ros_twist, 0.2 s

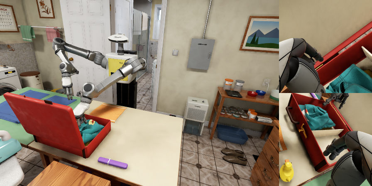R 577 -209 985, 0 0 -100, 79 61 0, 85, tips 10 0 134, 25 102 136, 7 102 135, -11 43 71. L 860 87 953, 7 0 -100, -100 2 -7, 74, tips 9 10 133, 17 -112 134, 6 -47 81, -11 -44 72. Base. Camera 1431 632 1497, -88 -27 -40, -31 95 4

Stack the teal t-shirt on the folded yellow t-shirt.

right_twist: {linear: {x: 0.000, y: 0.000, z: 0.000}, angular: {x: 0.00, y: 0.00, z: 0.00}}
right_gripper: {position: 0.085}
right_thumb: {thumb_x: 0.000, thumb_y: 0.000, thumb_z: 0.000}
right_index: {index_x: 0.000, index_y: 0.000, index_z: 0.000}
right_middle: {middle_x: 0.000, middle_y: 0.000, middle_z: 0.000}
right_ring: {ring_x: 0.000, ring_y: 0.000, ring_z: 0.000}
left_twist: {linear: {x: -0.011, y: 0.001, z: 0.002}, angular: {x: 0.07, y: -0.02, z: -0.15}}
left_gripper: {position: 0.065}
left_thumb: {thumb_x: 0.005, thumb_y: -0.028, thumb_z: 0.004}
left_index: {index_x: -0.002, index_y: 0.045, index_z: 0.006}
left_middle: {middle_x: 0.000, middle_y: 0.000, middle_z: 0.000}
left_ring: {ring_x: 0.000, ring_y: 0.000, ring_z: 0.000}
cmd_vel: {linear: {x: 0.000, y: 0.000}, angular: {z: 0.00}}
